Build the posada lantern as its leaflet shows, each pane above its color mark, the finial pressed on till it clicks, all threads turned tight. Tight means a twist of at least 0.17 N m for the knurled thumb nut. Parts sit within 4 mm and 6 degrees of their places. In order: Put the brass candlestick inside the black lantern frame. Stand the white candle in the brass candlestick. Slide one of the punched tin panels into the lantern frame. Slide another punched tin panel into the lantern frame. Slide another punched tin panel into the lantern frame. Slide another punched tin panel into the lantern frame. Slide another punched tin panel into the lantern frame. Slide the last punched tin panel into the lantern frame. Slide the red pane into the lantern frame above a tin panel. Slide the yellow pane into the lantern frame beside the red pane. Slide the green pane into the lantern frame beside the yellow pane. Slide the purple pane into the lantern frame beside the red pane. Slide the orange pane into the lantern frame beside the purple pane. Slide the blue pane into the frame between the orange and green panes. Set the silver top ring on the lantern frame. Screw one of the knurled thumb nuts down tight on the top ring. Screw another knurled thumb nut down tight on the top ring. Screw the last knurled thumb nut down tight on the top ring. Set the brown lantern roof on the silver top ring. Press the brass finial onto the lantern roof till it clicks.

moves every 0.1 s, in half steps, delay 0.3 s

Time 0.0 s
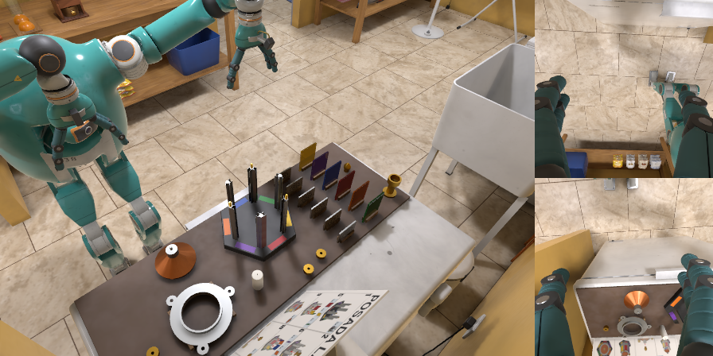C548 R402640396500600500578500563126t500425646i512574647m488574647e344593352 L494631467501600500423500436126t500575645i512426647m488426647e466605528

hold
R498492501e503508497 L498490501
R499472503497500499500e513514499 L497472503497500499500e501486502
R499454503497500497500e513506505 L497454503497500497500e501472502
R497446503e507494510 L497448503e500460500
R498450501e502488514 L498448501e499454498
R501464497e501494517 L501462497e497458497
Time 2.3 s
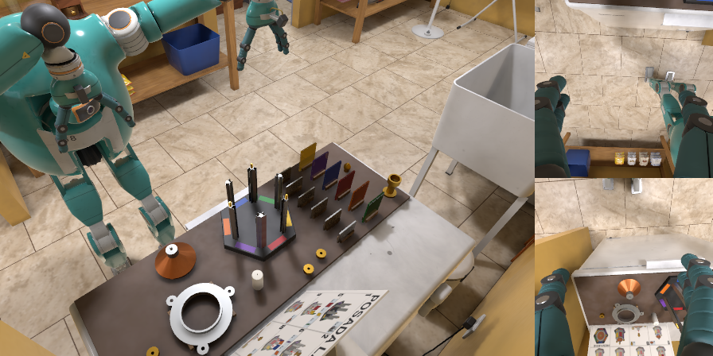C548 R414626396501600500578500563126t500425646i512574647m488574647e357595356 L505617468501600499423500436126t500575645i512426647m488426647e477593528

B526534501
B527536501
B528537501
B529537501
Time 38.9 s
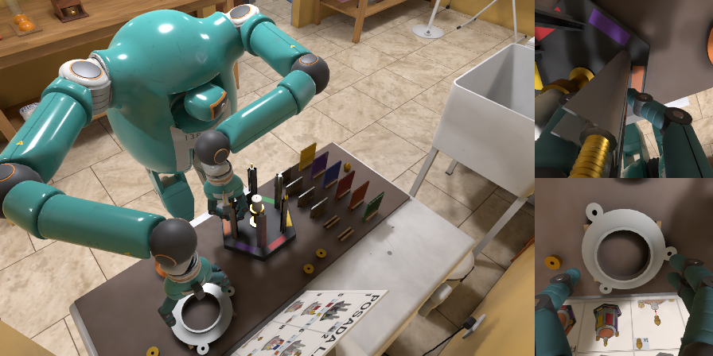C548 R468676321500600501577499564104t500439645i512560647m488560647e397612343 L483678378509600500402509483000t500508644i512493646m488494646e529610430

L500500500t500493497i500506498m500506498
L500498500t500501500i500499500m500499500
Lt500502500i500498500m500498500
Lt500503500i500497500m500497500
Lt500504500i500496500m500496500
L500494500t500509500i500491500m500491500
L500476500t500506500
L502452499i500494500m500494500
L502422499i500498500
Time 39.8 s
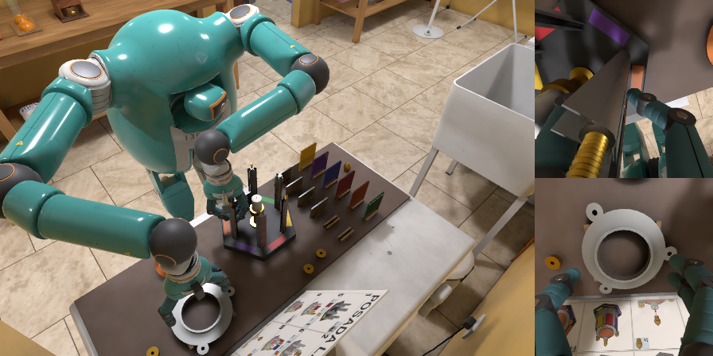C548 R468676321500600501577499564104t500439645i512560647m488560647e397612343 L482677378509600500402509483009t500514645i512488646m488488647e529610430

L500398500500498500500
L504388500500496500500
L514392502500486500500
L544420509499454503500
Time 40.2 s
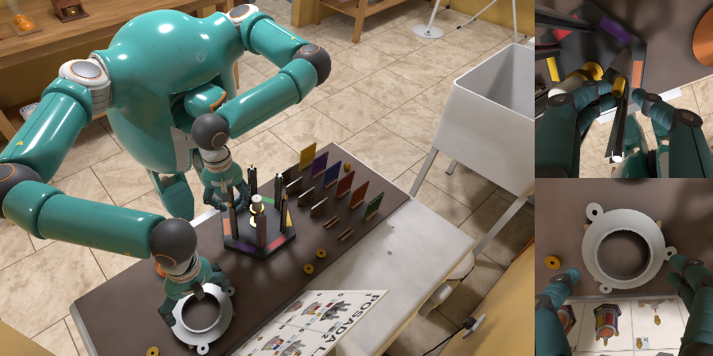C548 R468676321500600501577499564104t500439645i512560647m488560647e397612343 L483662378509600500402509483018t500518645i512483646m488482647e530601431

L577454515497422503500
L593486521495408504500
L596504522495404504500
L593516521498402505500
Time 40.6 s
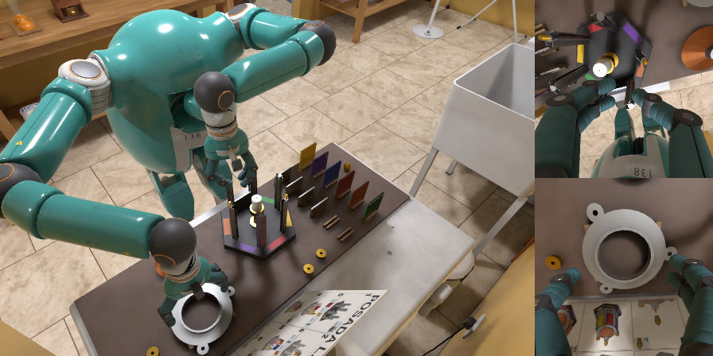C548 R467676321500600501577499564104t500439645i512560647m488560647e397612343 L492644380507600501412506452018t500518645i512483646m488482647e535592436

L593524521500402504500
L592534520501402502500
L595542521503402501500
L595554521503404503500
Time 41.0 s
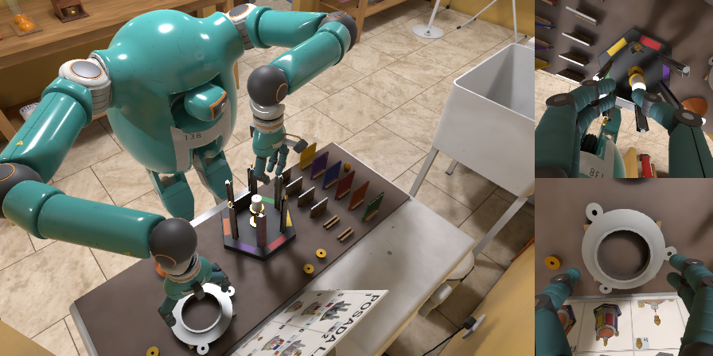C548 R468676321500600501577499564104t500439645i512560647m488560647e397612343 L512647385502600502466502406018t500518645i512483646m488482647e548593448

L590564519503408503500e534524542
L576576518504420500500
L559580515504438498500
L536570508502462499500
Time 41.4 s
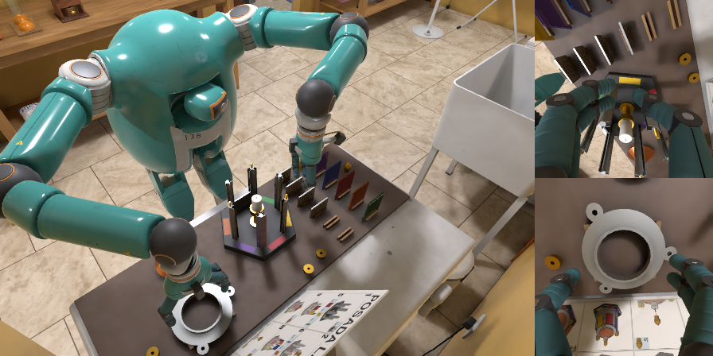C548 R468676321500600501577499564104t500439645i512560647m488560647e397612343 L532658390497600504536505407018t500518645i512483646m488482647e557598458

L517550503500482500500
L504526500
hold
hold
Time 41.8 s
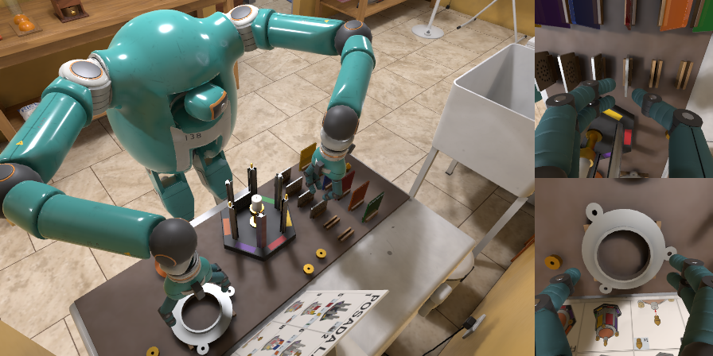C548 R468676321500600501577499564104t500439645i512560647m488560647e397612343 L541673392496600505564506423018t500518645i512483646m488482647e559605461

L500500500
L500504500
L498518501
L498532501500502500500
L498540501
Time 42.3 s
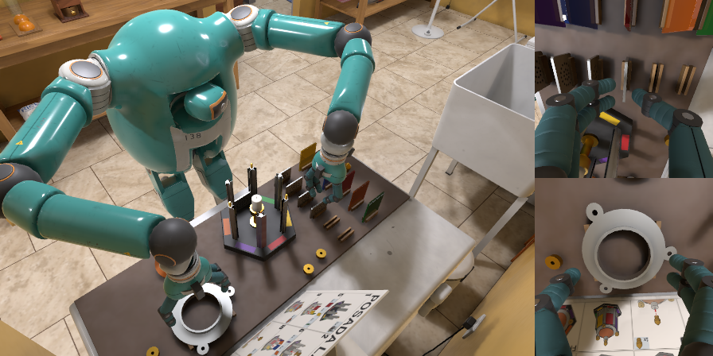C548 R468676321500600501577499564104t500439645i512560647m488560647e397612343 L541674392496600504564506423018t500518645i512483646m488482647e560606461

L500536500500502500500
L500520500
hold
hold
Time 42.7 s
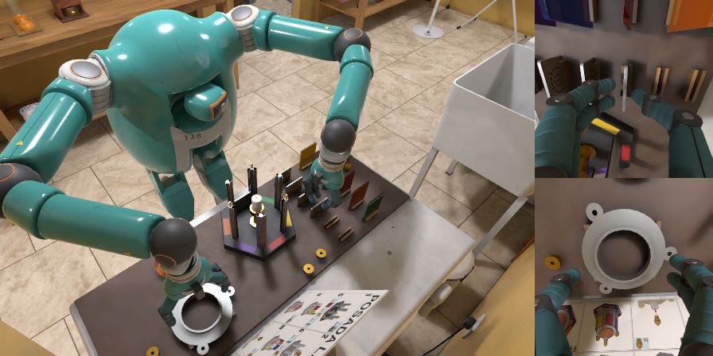C548 R468676321500600501577499564104t500439645i512560647m488560647e397612343 L541681392496600505563506423018t500518645i512483646m488482647e560610460

hold
Lt500497500i500504500m500504500
Lt500496500i500505500m500505500
hold
Lt500496501i500505500m500505500
Lt500496500i500505500m500505500
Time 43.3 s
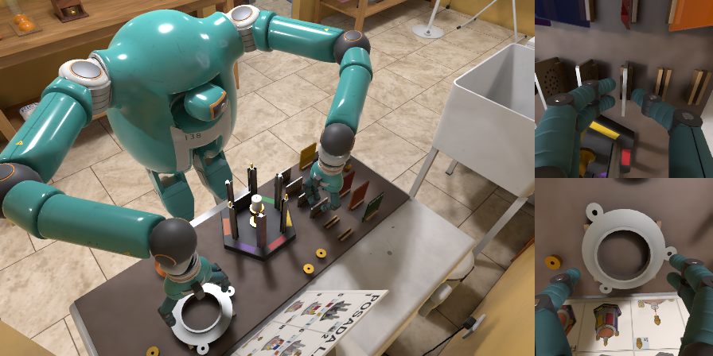C548 R468676321500600501577499564104t500439645i512560647m488560647e397612343 L541682392496600505563506423016t500517645i512484647m488484647e560610460

Lt500496500i500505500m500505500
Lt500495500i500505500m500505500
Lt500495500i500505500m500505500
Lt500496498i500504498m500504498
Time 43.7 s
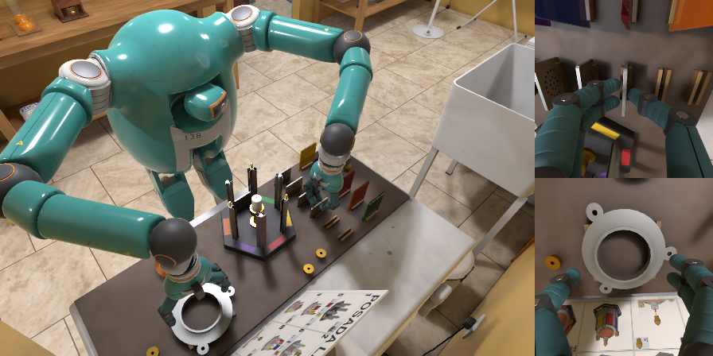C548 R468676321500600501577499564104t500439645i512560647m488560647e397612343 L541682392496600505563506423005t500512645i512490647m488489647e560610460

Lt500485492i500512494m500512494
L500502500t500475484i500520489m500520489
Lt500472481i500522487m500522487
L500496500t500472482i500523488m500522488
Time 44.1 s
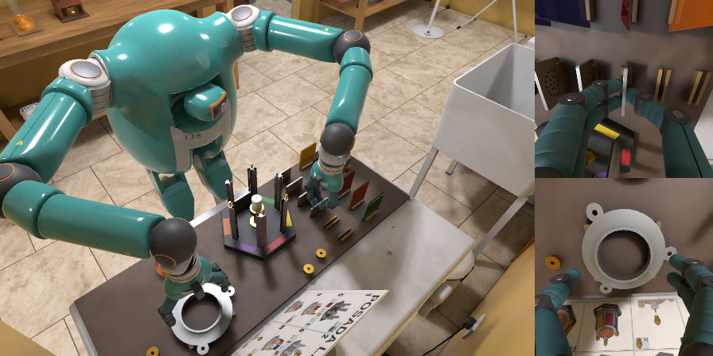C548 R468676321500600501577499564104t500439645i512560647m488560647e397612343 L541682392496600505563506423000t500509645i512493646m488493646e560610460

L500476500t500473483
L500452500
L497424497
L490402493
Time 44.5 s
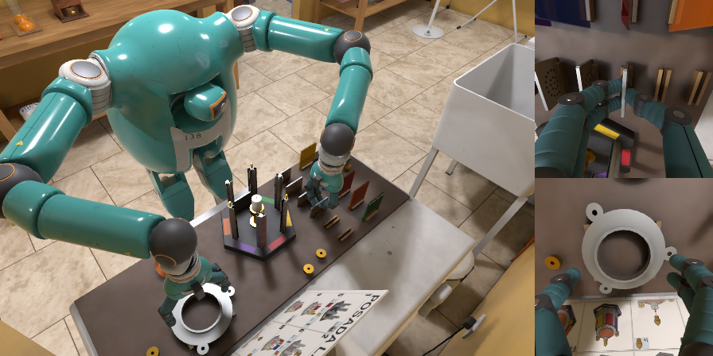C548 R468676321500600501577499564104t500439645i512560647m488560647e397612343 L541680392496600505563506423000t500508644i512493646m488493646e560609461

L483390486
L473390479
L459398468
L444406459
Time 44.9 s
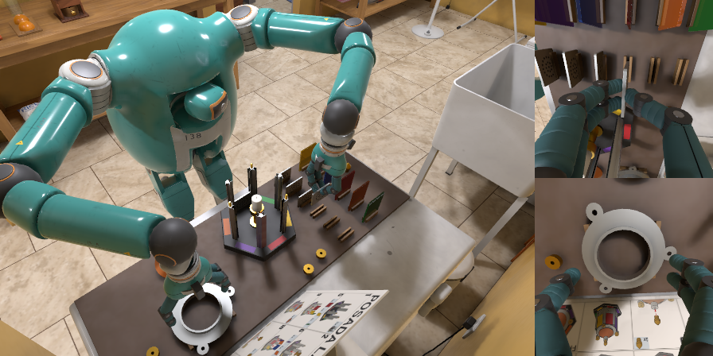C548 R468676321500600501577499564104t500439645i512560647m488560647e397612343 L539661391496600504563506423000t500508644i512493646m488493646e558600460

L431424450
L422444443
L415470439
L418490440
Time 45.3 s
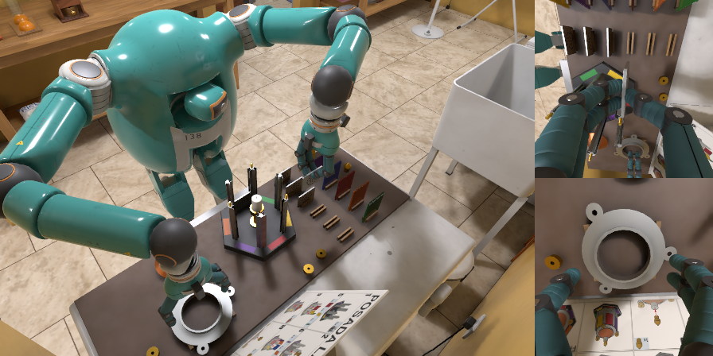C548 R468676321500600501577499564104t500439645i512560647m488560647e397612343 L528641382496600504563506423000t500508644i512493646m488493646e549590451

L437506454500498500500
L460514470
L481512487
hold
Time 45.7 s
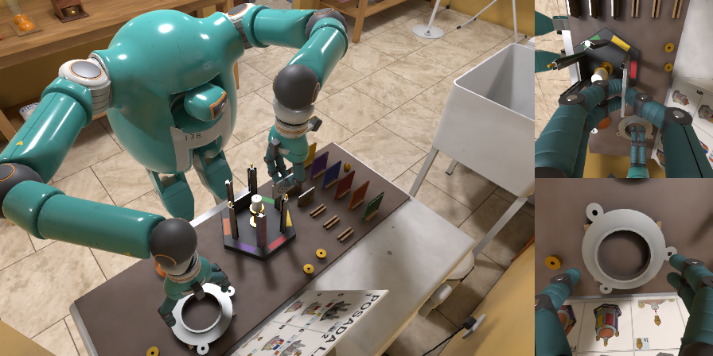C548 R468676321500600501577499564104t500439645i512560647m488560647e397612343 L511637370496600505563507423000t500508644i512493646m488493646e535589438

hold
hold
L502514499503500501500
L504528498506500504500
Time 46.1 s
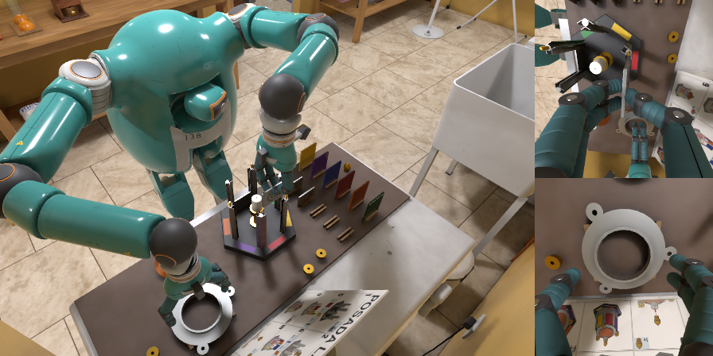C548 R468676321500600501577499564104t500439645i512560647m488560647e397612343 L509639368496600505564507423000t500508644i512493646m488493646e533590436

L504532498
L502524499
L501522502
L501524502
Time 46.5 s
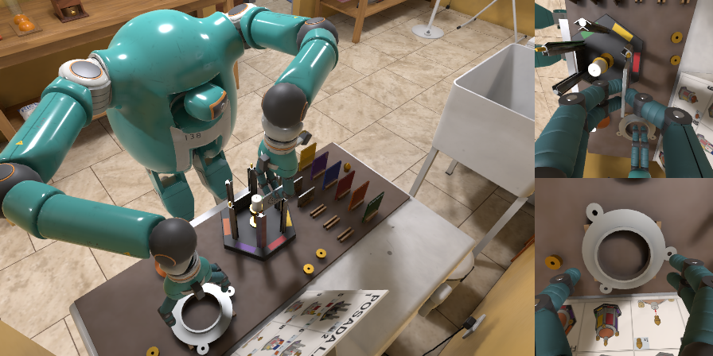C548 R468676321500600501577499564104t500439645i512560647m488560647e397612343 L509643368494600508564510423000t500508644i512493646m488493646e533593435

L500534500
L500546500501500502500
L500564500
L500576500t500474484i500523487
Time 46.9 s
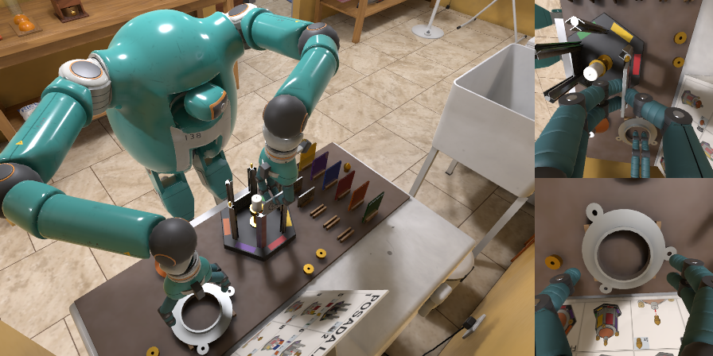C548 R468676321500600501577499564104t500439645i512560647m488560647e397612343 L509649368494600507563510423000t500508644i512493646m488493646e534595435

L498582501
L498580501
L500568500
L500552500
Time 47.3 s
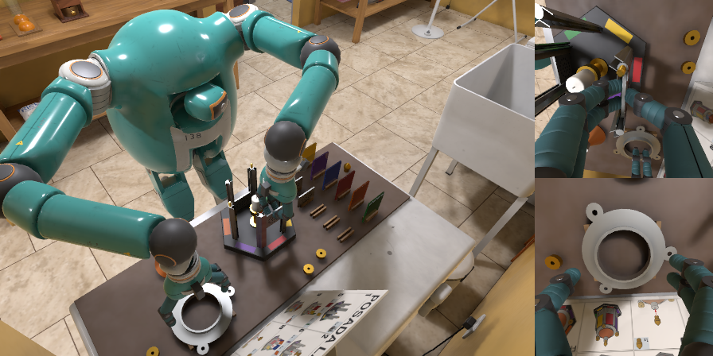C548 R468676321500600501577499564104t500439645i512560647m488560647e397612343 L509665368493599508563511423000t500508644i512493646m488493646e535604434

L500536500
L500524500
L500512500
hold
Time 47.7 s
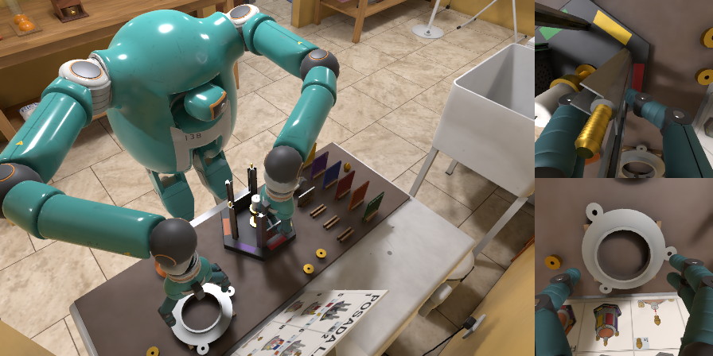C548 R468676321500600501577499564104t500439645i512560647m488560647e397612343 L509677368493599508563510423000t500508644i512493646m488493646e536610434

hold
L500500500t500486493i500512494m500512495
Lt500500501i500501500m500501500
L500498500t500502500i500499500m500499500
Lt500502500i500497500m500497500
Lt500503499i500496499m500496499
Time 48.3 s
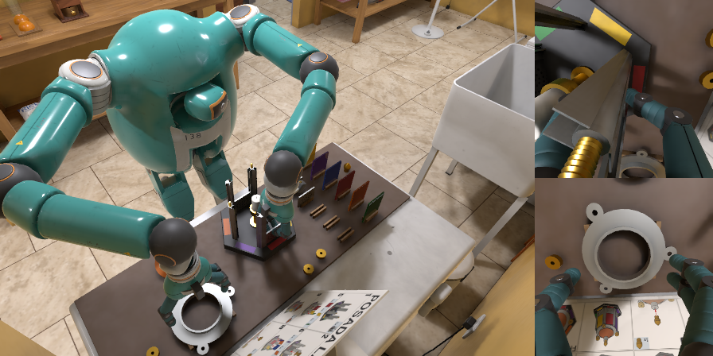C548 R468676321500600501577499564104t500439645i512560647m488560647e397612343 L509678368493599508563510423000t500508644i512493646m488493646e536611434

L500496500t500507500i500491500m500492500
L500474500t500508500
L499448498t500505501m500494501e498464501
L499418498
